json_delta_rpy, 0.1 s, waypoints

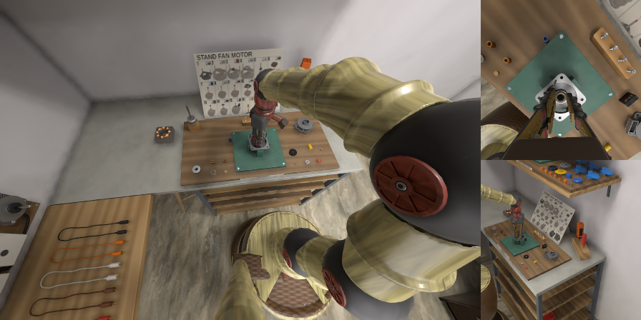R 456 127 95, 1 0 -100, 85 -52 1, 23. Camera 39 195 677, 47 2 -88, 3 -100 0

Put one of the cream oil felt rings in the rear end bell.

{"arm": {"position": {"x": 0.0, "y": 0.0, "z": -0.3}, "rotation": {"roll": 0.0, "pitch": -0.1, "yaw": 0.1}, "grip": 0.23}}
